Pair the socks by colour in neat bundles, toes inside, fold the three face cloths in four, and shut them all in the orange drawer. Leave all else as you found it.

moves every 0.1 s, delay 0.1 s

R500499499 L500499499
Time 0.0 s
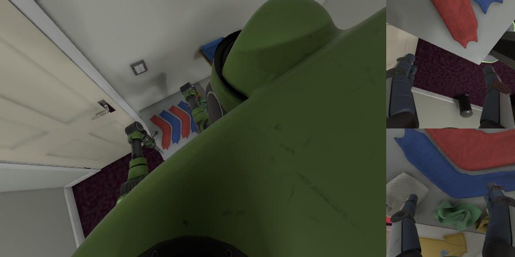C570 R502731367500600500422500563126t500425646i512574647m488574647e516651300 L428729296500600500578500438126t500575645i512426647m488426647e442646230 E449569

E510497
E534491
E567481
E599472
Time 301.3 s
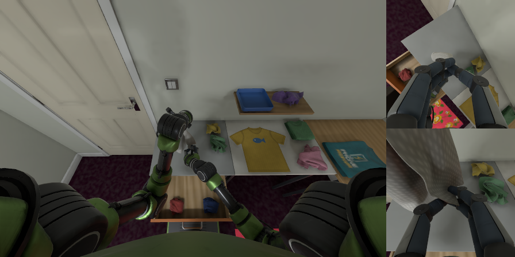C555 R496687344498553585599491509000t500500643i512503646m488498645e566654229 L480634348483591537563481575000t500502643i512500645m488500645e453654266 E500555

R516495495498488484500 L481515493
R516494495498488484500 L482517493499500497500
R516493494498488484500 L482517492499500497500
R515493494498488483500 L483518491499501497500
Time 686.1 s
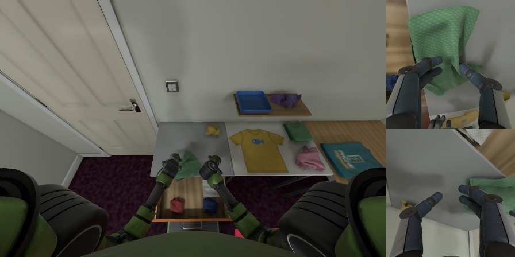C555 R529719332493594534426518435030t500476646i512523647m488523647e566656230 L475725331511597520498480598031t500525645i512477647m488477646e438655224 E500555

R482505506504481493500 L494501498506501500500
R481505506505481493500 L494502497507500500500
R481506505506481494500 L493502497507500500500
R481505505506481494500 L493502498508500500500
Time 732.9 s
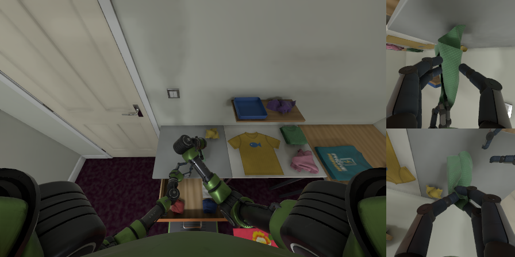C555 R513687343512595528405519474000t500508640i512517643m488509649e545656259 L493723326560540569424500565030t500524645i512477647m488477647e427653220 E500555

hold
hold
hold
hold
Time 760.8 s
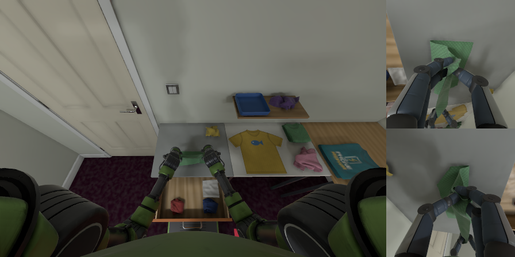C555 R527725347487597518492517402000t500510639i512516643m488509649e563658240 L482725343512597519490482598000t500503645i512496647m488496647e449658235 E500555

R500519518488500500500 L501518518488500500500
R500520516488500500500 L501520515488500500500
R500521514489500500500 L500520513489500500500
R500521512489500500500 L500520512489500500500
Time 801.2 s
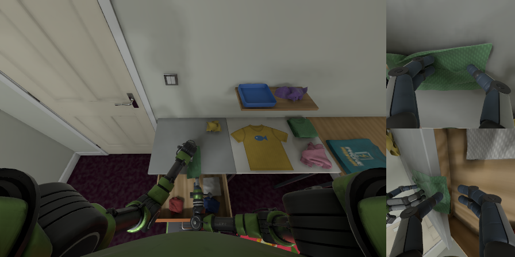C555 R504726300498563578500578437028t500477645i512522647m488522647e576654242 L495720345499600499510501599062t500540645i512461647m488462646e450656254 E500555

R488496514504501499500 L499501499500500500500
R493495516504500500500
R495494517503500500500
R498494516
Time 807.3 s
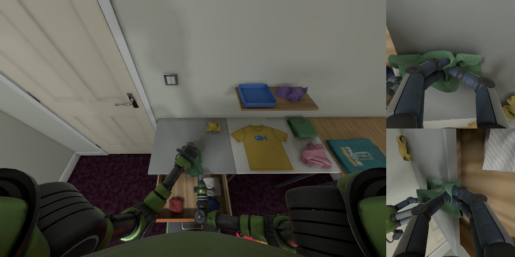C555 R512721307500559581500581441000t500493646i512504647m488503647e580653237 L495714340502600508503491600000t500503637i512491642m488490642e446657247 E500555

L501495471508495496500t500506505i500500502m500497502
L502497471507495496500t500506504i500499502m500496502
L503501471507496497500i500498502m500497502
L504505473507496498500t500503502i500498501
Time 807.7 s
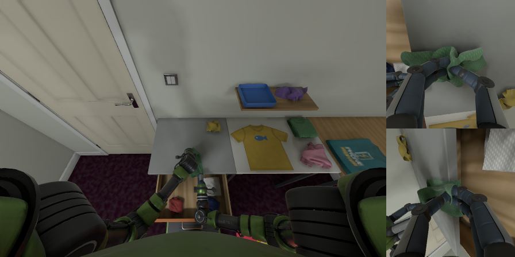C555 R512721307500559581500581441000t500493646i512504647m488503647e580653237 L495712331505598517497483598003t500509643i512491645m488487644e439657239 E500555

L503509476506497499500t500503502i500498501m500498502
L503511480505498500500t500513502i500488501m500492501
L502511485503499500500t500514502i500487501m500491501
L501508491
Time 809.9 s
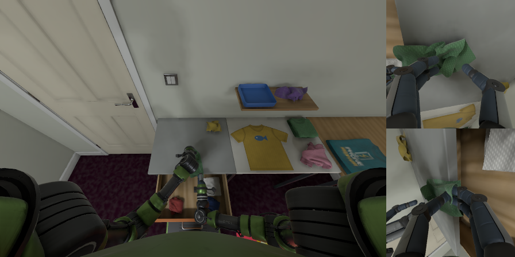C555 R512721307500559581500581441000t500493646i512504647m488503647e580653237 L496706336505597524493476597043t500531646i512470646m488470647e440657239 E500555

L499482508489500500500
L499485506490500500500
L499489504493500500500
hold
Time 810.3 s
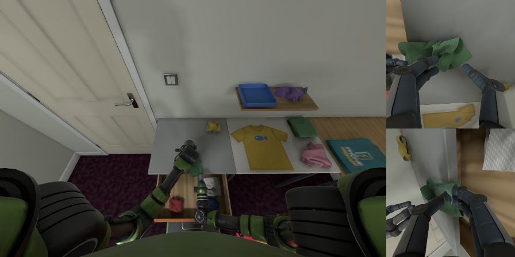C555 R512721307500559581500581441000t500493646i512504647m488503647e580653237 L496700339505599512493488599043t500531646i512470646m488470647e445657246 E500555

hold
hold
hold
L501501503498501500500
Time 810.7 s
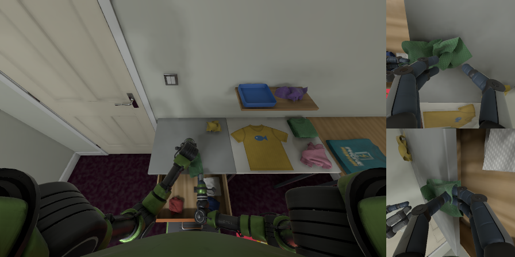C555 R512721307500559581500581441000t500493646i512504647m488503647e580653237 L496699340505599510492490599043t500531646i512470646m488470647e445657246 E500555

L503502508495501500500
L505504514490502500500
L507504519486504499500
L509505523482505499500
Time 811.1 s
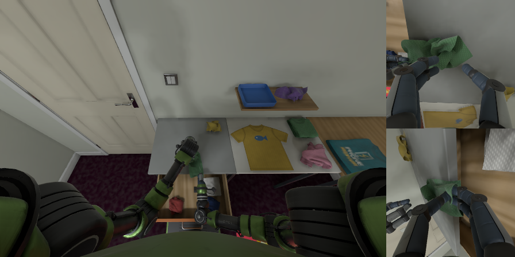C555 R512721307500559581500581441000t500493646i512504647m488503647e580653237 L497700344505600501495499600043t500531646i512470646m488470647e449656253 E500555

L510505525481505499500
L509504525481505499500
L509504523482505499500
L507503519485504499500
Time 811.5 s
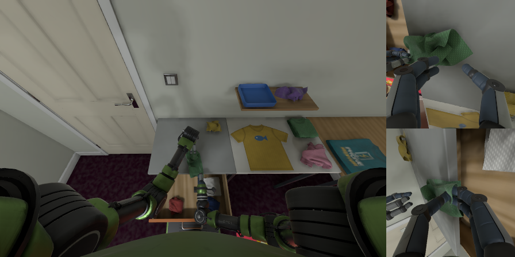C555 R511721307500559581500581441000t500493646i512504647m488503647e580653237 L500702351506598479500521598043t500531646i512470646m488470647e457652269 E500555

L505502515489503499500
L503501509
hold
hold
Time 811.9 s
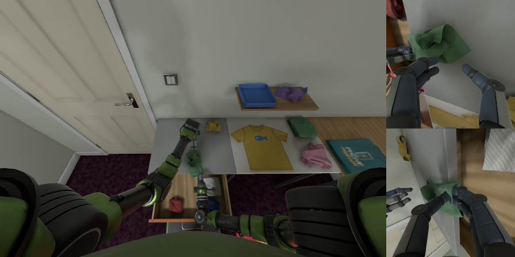C555 R511721307500559581500581441000t500493646i512504647m488503647e580653237 L502703354506595469503530595043t500531646i512470646m488470647e460649277 E500555

L500499499500500500500
hold
hold
R503495500499500500500 L496495498502499500500t500497500i500501500m500502500
R507490501498500501500 L493491497504498499500t500493498i500505499m500505499
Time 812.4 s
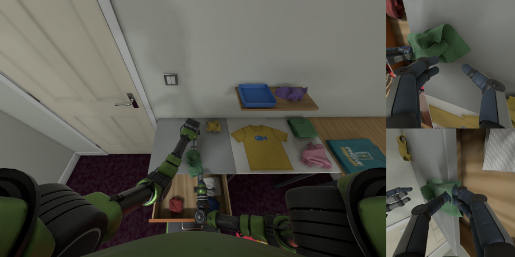C555 R512721307500559581500581441000t500493646i512504647m488503647e581653237 L502703355506595469503530595043t500531646i512470646m488470647e460649277 E500555

R511485501497500502500 L489486496508496498500t500497500i500502500m500502500
R515480502495500502500 L486482494512494498500t500501500
R517477505494500503500 L483480492514493496500
R519474508493500503500 L480479490515492495500m500499500
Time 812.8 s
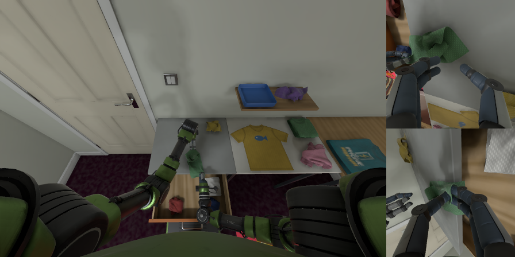C555 R515716308499562578499578438000t500493646i512504647m488503647e587650233 L499698354509597479499521598038t500528645i512472646m488473647e456652270 E500555

R519473511492500504500 L478481488515492493500
R519473514491501504500 L477482486515492492500
R518473516491501504500 L476484485515492491500
R517473517491501504500 L477485485514492490500
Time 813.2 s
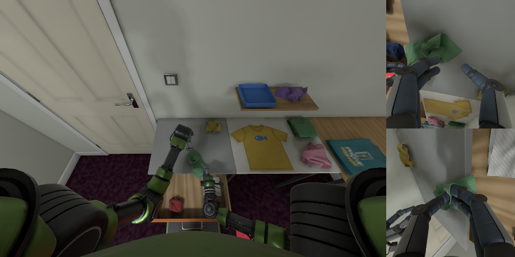C555 R521709311497569573496573431000t500493646i512504647m488503647e592647224 L493693351516599494492507599040t500529645i512472646m488472647e451655260 E500555

R516473517491501504500 L478487485513491490500
R514474518491502504500 L480488485511489489500
R512474518492502504500 L482492485508487488500
R510475519493502504500 L484495485505485488500
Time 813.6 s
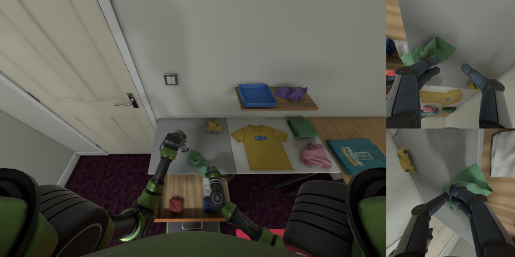C555 R526701317494576565492564424000t500493646i512504647m488503647e588644211 L486689348527596511482494598040t500529645i512472646m488472647e444657246 E500555

R508476519493502503500 L485497486504484487500
R507476519493502503500 L486498486503483487500
R507476519492502503500 L486498486503483487500
R507476519492502503500 L487499485503483487500
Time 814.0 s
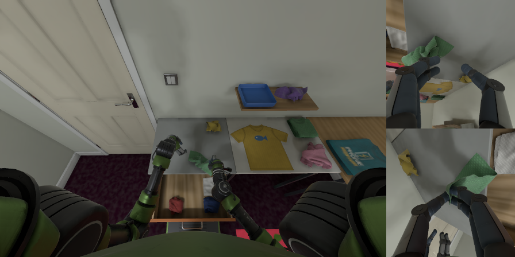C555 R530693324492582557487556418000t500493646i512504647m488503647e577646206 L481687343539589523462493592040t500529645i512472646m488472647e440656232 E500555

R506476520492502503500 L487499485503483487500
R505477520492502502500 L488500485503484487500
R504476520492501502500 L489500484503486487500
R502476520492501502500 L492502484504488488500
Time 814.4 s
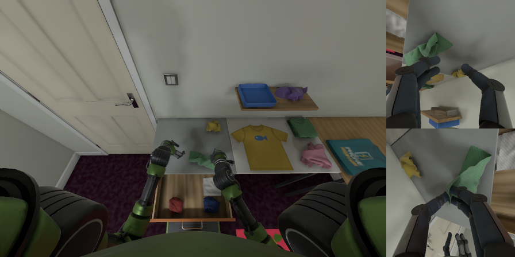C555 R532686330491586550483548414000t500493646i512504647m488503647e568650210 L477687339546582534445497583040t500529645i512472646m488472647e437654222 E500555

R499474520492500503500 L494503482506491488500
R496473521491499502500 L497505481508494489500
R494472522491498502500 L498506480509495489500
R493472522492497502500 L499507480509496490500
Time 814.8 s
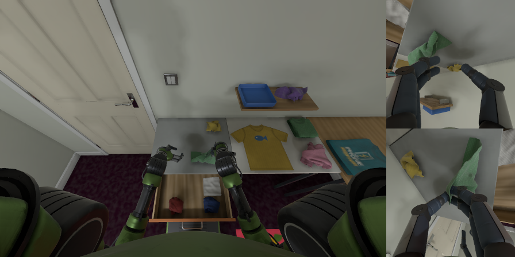C555 R531677337489590541482539410000t500493646i512504647m488503647e562654220 L475688333553573544436500577040t500529645i512472646m488472647e435650211 E500555

R491472521492497502500 L500508480509497490500
R490472520492497502500 L503509480509497490500
R487472517492496502500 L506511480510498489500
R485473515493495502500 L509512480510498488500
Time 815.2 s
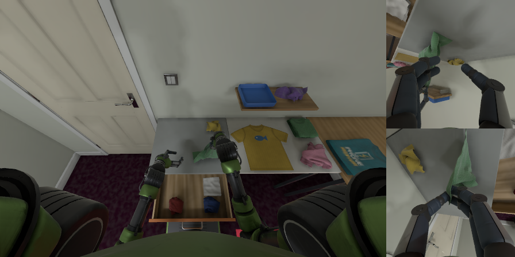C555 R529669344485593532484530406000t500493646i512504647m488503647e556656235 L476690327558562553433499574040t500529645i512472646m488472647e431646201 E500555

R483475512494494501500 L511513481511499488500
R483478509494494501500 L513514482510500488500
R485482507496495501500 L513513484508501490500
R487485505497496501500 L511510487506501492500
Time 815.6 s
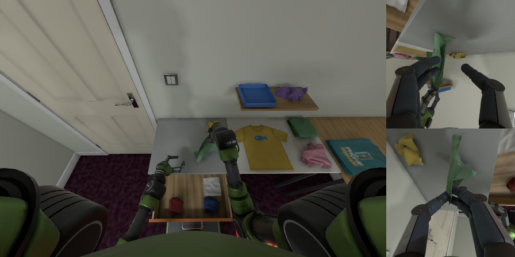C555 R523661347482595524489523403000t500493646i512504647m488503647e552657247 L479694322564547560432500573040t500529645i512472646m488472647e426643198 E500555

R491490502 L508506492504501495500
R495494501499499500500
L502500498
hold
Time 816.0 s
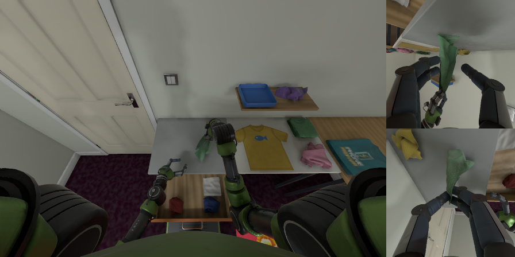C555 R520658349481596522492521403000t500493646i512504647m488503647e551656251 L481696319567541561433500574040t500529645i512472646m488472647e424643198 E500555

hold
hold
hold
hold
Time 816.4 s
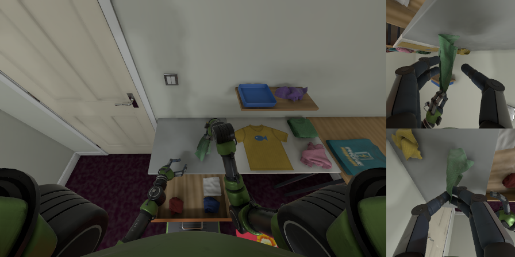C555 R520658349481596522492521403000t500493646i512504647m488503647e551656251 L481696319568541561433500574040t500529645i512472646m488472647e424643198 E500555

hold
hold
hold
hold
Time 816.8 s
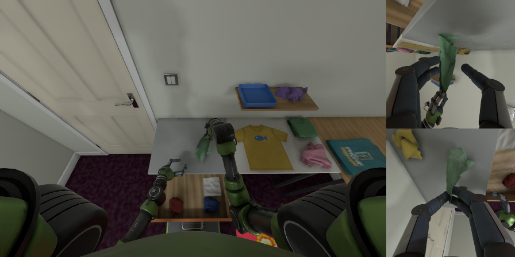C555 R520658349481596522492521403000t500493646i512504647m488503647e551656251 L481696319568541561433500574040t500529645i512472646m488472647e424643198 E500555

hold
hold
hold
L503501502t500507500i500493500m500493500
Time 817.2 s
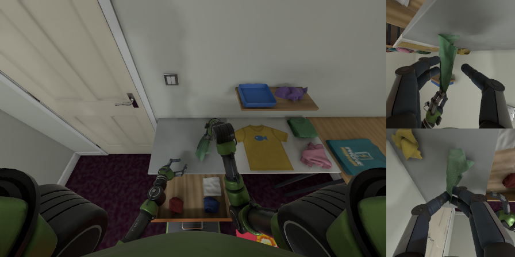C555 R520658349481596522492521403000t500493646i512504647m488503647e551656251 L481696319568541561433500574040t500529645i512472646m488472647e424643198 E500555

L505502505500501501500t500515500i500485500m500485500
L508504509500503501500t500523500i500477500m500477500
L510505513499504501500t500522500i500477500m500477500
L512506516499505502500
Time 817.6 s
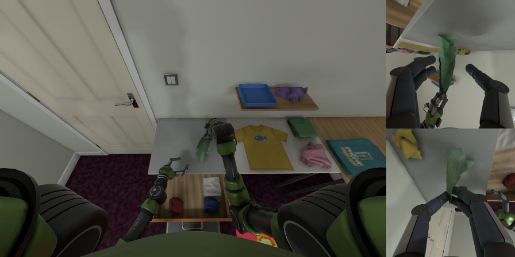C555 R520658349481596522492521403000t500493646i512504647m488503647e551656251 L483697321568541560434500575072t500546646i512456647m488456647e426644201 E500555

L513507517499505502500
L514507518499505502500
L515507518498505502500
L515507517498506502500t500501500
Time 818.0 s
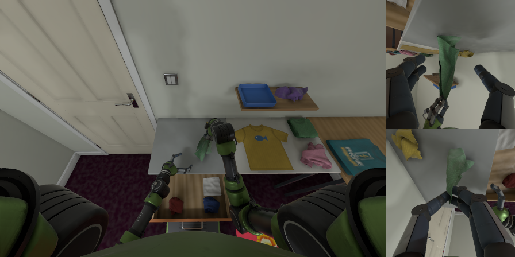C555 R520658349481596522492521403000t500493646i512504647m488503647e551656251 L487700327571544556438500579095t500556646i512445647m488444647e429648207 E500555

L515507517498506502500
L516508517498507503500
L516508517498507503500
L517509516498508504500
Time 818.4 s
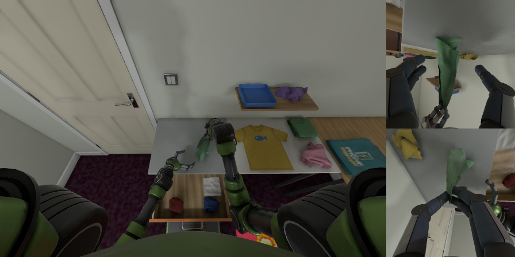C555 R520658349481596522492521403000t500493646i512504647m488503647e551656251 L492702332573546551443500582095t500557646i512444647m488444647e431651212 E500555

L517508515499509504500
L516508513498509504500
L515507512498509503500
L513506510499507503500
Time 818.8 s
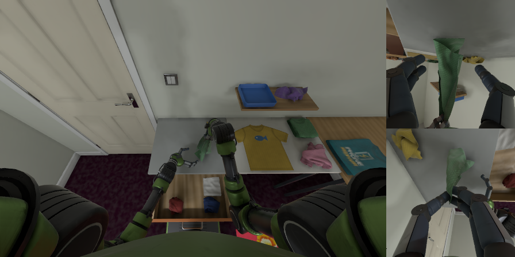C555 R520658349481596522492521403000t500493646i512504647m488503647e551656251 L498705337576551542452500588095t500557646i512444647m488444647e435654222 E500555

L511504508499505502500
hold
hold
hold
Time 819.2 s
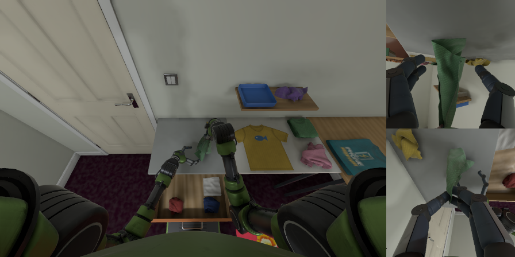C555 R520658349481596522492521403000t500493646i512504647m488503647e551656251 L501707340577553537457500590095t500557646i512444647m488444647e437655225 E500555

hold
hold
Lt500492500i500508500m500508500
L500500499500499500500t500489500i500512500m500511500
L499500499501497500500t500489500i500512500m500512500
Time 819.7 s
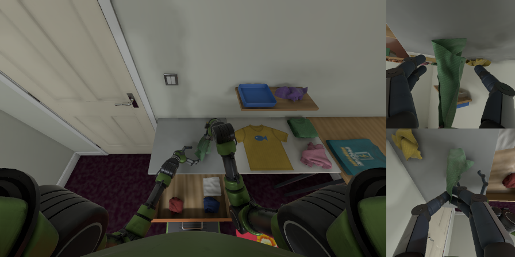C555 R520658349481596522492521403000t500493646i512504647m488503647e551656251 L501707340577553537457500590089t500554646i512448647m488447647e437655226 E500555

L499500498501495499500t500489500i500512500m500512500
L498500498501494499500t500488500i500512500m500512500
L498500498501494499500t500488500i500512500m500512500
L498500498500494499500t500488500i500512500m500512500
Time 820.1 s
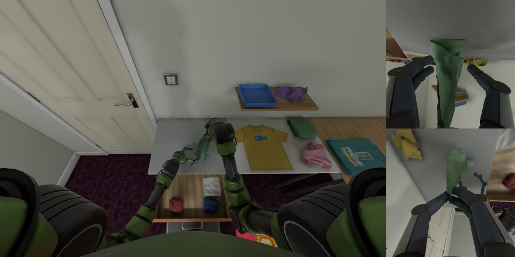C555 R520658349481596522492521403000t500493646i512504647m488503647e551656251 L500707340575552542451500587057t500538646i512464647m488463647e436654224 E500555

L498499499500493499500t500488500i500512500m500512500
L499499499500493499500t500488500i500512500m500512500
L499499499501493499500t500488500i500512500m500512500
L498499498501493499500t500491498i500506499m500507499
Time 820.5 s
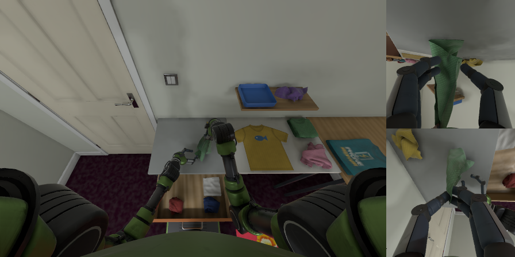C555 R520658349481596522492521403000t500493646i512504647m488503647e551656251 L500707340572551547445500584030t500524646i512477647m488477647e434654224 E500555

L498500498501493499500t500497500i500503500m500503500
L498500498501493499500t500493498i500505499m500506499
L499500499501494499500t500485494i500512496m500512496
L499500500501494499500t500496499i500503499m500503499
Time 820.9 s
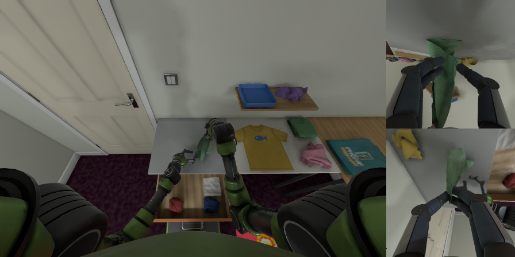C555 R520658349481596522492521403000t500493646i512504647m488503647e551656251 L499707340569550553439500579014t500515644i512484646m488484646e433654224 E500555

L499500501501494499500t500504502i500498501m500498501
L500501501501493500500
L500501501501493500500
L500501501501493499500
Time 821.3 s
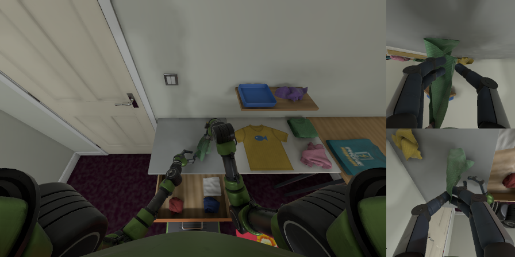C555 R520658349481596522492521403000t500493646i512504647m488503647e551656251 L499708340565549558433500574018t500518645i512483646m488483647e432654224 E500555

L500500502501493499500
L500500502501493499500
L500500502501494499500
L500500501501494499500
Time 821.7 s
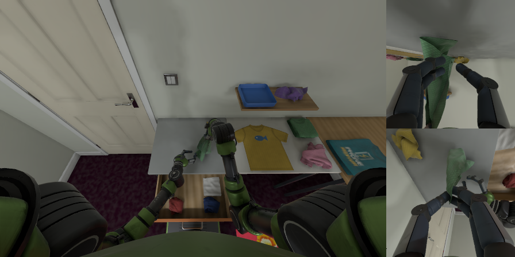C555 R520658349481596522492521403000t500493646i512504647m488503647e551656251 L499708341561548564428500569019t500519646i512482646m488483647e431654226 E500555

L500500501501494500500
L500500501501495500500
hold
L500500500500498500500
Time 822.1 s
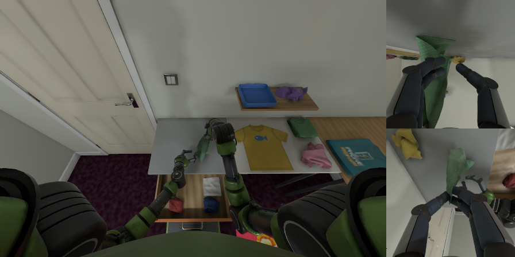C555 R520658349481596522492521403000t500493646i512504647m488503647e551656251 L498708342557547567424499565019t500519646i512482646m488483647e431654227 E500555

hold
hold
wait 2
L503500500
L505500502
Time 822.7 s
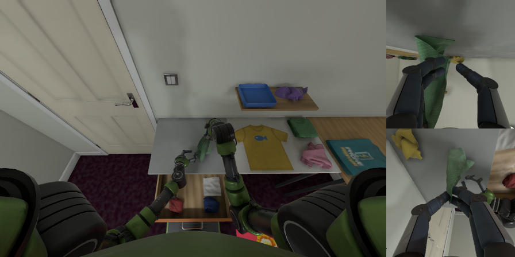C555 R520658349481596522492521403000t500493646i512504647m488503647e551656251 L498708342556547568423500564019t500519646i512482646m488483647e432655228 E500555

L508500504500499499500
L509501506
L511501508500498499500
L511501509
